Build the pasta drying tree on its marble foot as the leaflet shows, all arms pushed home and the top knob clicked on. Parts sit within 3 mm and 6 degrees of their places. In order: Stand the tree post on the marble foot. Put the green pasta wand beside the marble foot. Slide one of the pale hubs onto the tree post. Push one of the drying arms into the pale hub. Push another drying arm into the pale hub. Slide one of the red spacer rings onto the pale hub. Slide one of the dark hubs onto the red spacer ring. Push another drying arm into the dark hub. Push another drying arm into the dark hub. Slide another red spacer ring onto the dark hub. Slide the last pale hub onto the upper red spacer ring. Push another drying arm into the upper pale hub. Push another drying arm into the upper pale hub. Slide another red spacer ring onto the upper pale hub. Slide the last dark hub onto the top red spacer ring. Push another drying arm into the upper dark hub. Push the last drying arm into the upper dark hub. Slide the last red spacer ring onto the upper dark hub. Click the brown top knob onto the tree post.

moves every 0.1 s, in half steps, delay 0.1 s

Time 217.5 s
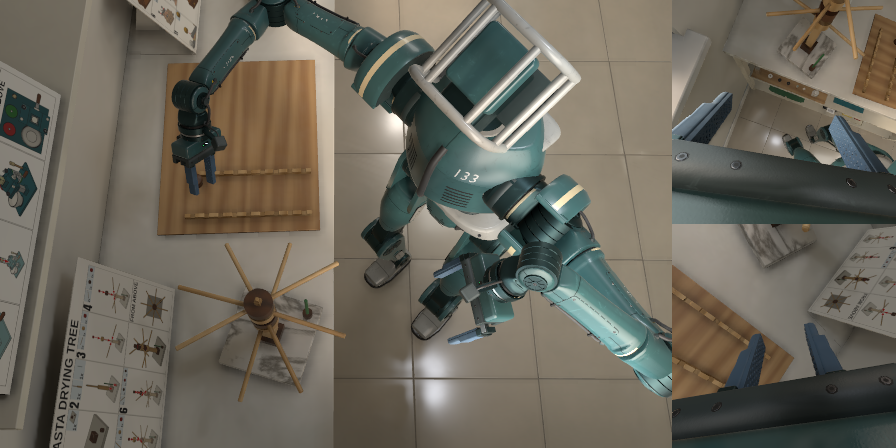C570 R421846403499584445440456434045e467798493 L548787315448585491484500599110e636775289

R434552612499554477500
R438550611495556478500
R440550614493556479500
R446550614492556482500
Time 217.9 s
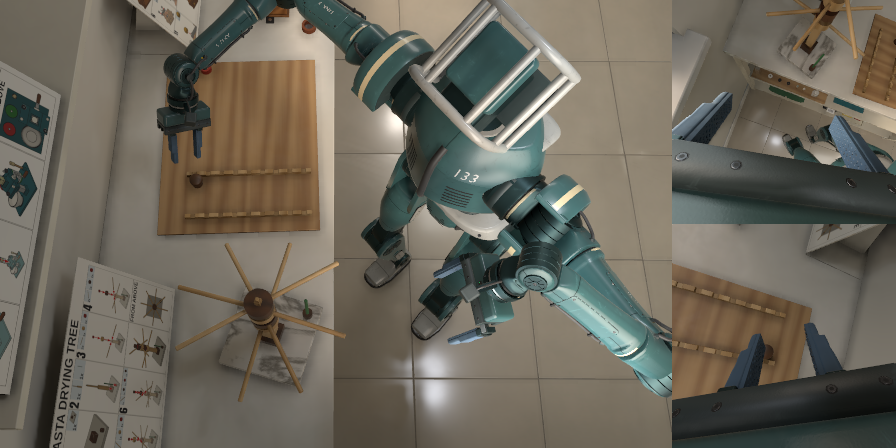C570 R409856427490583445413466465045e473793500 L548787315448585491484500599110e636775289

R451552616489556483500
R454552619486556482500
R460550621485556485500
R465550623483558485500
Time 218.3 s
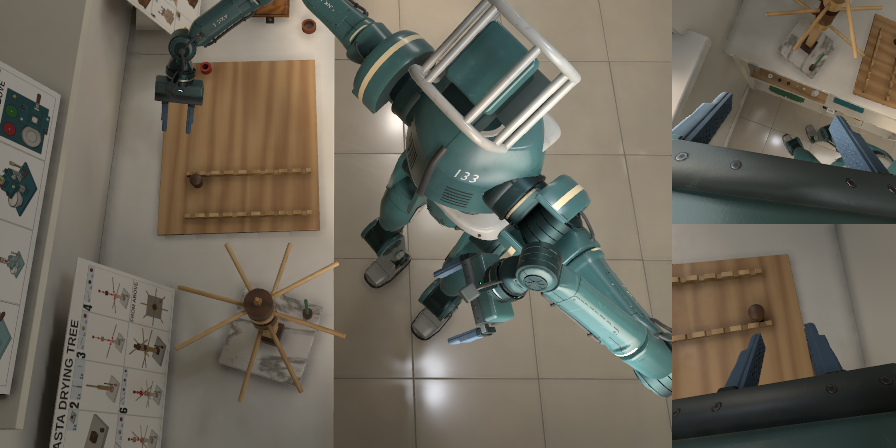C570 R400867452478580444403477506045e476789503 L548787315448585491484500599110e636775289

R473550626482558488500
R484548626481556491500
R492548631480558493500
R505546626479556496500
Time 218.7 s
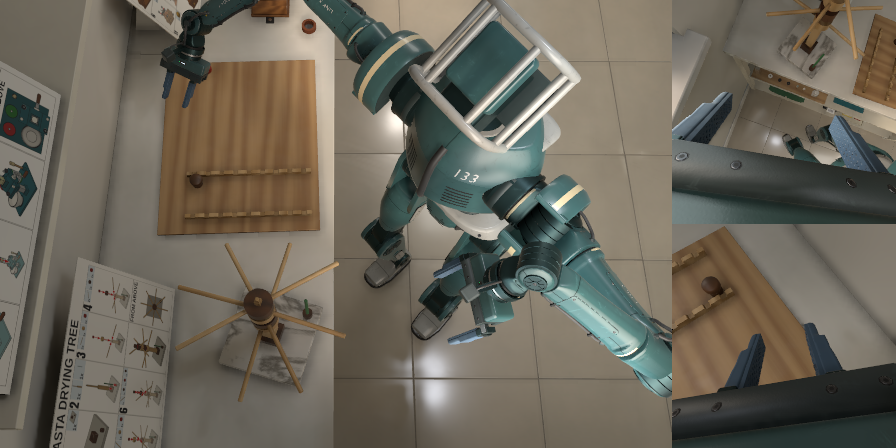C570 R397877479460574446413487547045e477790503 L548787315448585491484500599110e636775289

R517546629480554498500
R528540625482550499500
R539536618483546501500
R538528597488536503500
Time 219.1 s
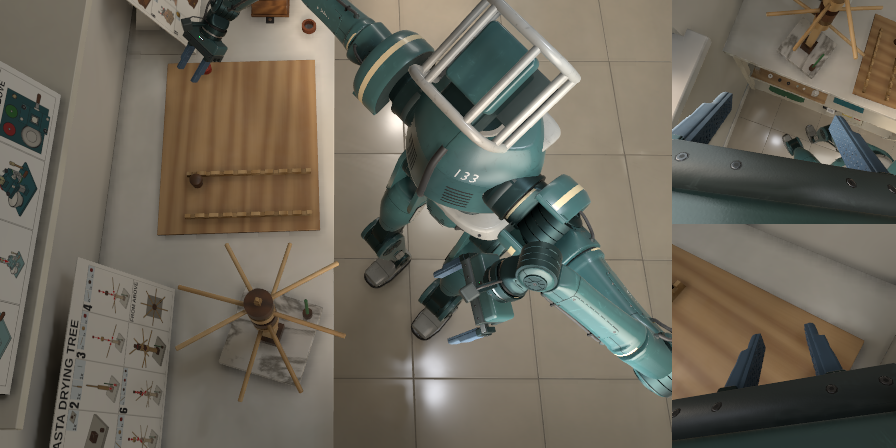C570 R403886505443568454435496576045e477793503 L548787315448585491484500599110e636775289

R531518569493524503500
R521510539496514502500
R509504516498508501500
hold
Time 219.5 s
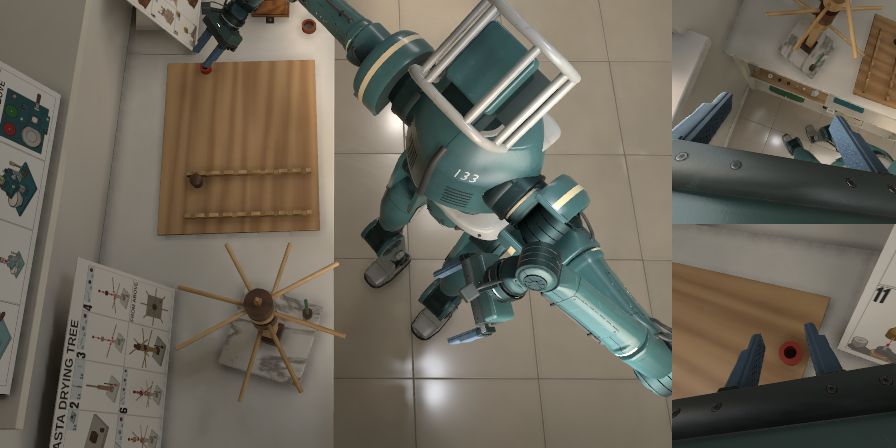C570 R408888515436565459445498583045e477795503 L548787315448585491484500599110e636775289

hold
hold
R499510498
R499524498499498498500
R501544497
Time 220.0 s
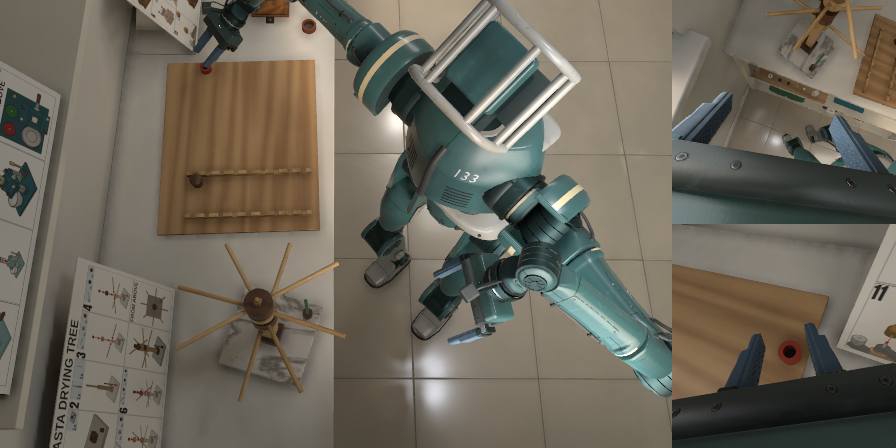C570 R408889515436565459445498584045e476797502 L548787315448585491484500599110e636775289

R500552500
R500548500
R498532501e492538482
R500518500e495520487
